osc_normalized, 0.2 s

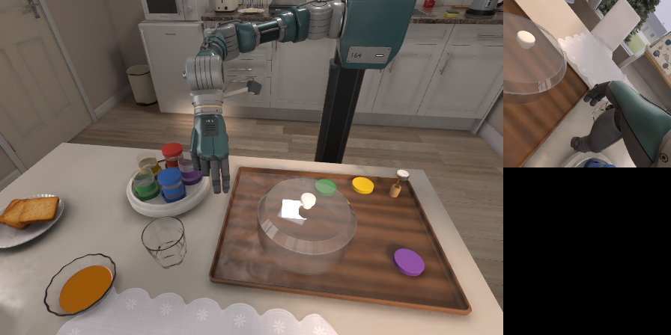R 654 -380 140, 0 -3 -100, 96 28 -1, 68, tips 15 5 124, 24 88 125, 6 88 125, -10 41 66, -21 39 60. Base. Camera 1086 -240 529, -76 -12 -63, -14 99 -2

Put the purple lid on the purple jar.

[0.060, 0.297, 0.018, 0.000, 0.000, 0.000, -0.41, 0.000, 0.000, 0.000, 0.000, 0.000, 0.000, 0.000, 0.000, 0.000, 0.000, 0.000, 0.000, 0.000, 0.000, 0.000, 0.000, 0.000, 0.000]
